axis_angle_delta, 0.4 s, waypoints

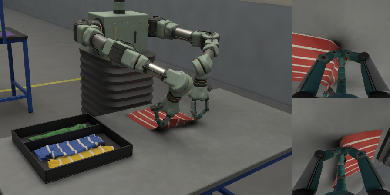R 551 -107 45, -44 1 -90, -78 51 38, 3, tips 0 -9 146, 7 4 146, -9 5 146. L 566 93 39, 0 0 -100, 75 66 0, 0, tips 0 10 146, 4 -4 146, -5 -2 142. Base. Camera 1596 -993 655, -75 57 -34, 59 80 4

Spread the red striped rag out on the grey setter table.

right position: 0.0 0.0 0.1; rotation: 0.02 1.00 -0.07 0.5; gripper: 3.0; thumb: 0.0 2.6 -1.7; index: -3.1 -1.8 -2.7; middle: 3.2 -1.8 -2.7
left position: -0.2 0.0 0.2; rotation: 0.39 0.85 0.35 0.1; gripper: 2.4; thumb: 0.0 -2.4 -1.5; index: -2.8 1.8 -2.7; middle: 2.2 1.1 -1.7
base: 0.1 0.0 0.0
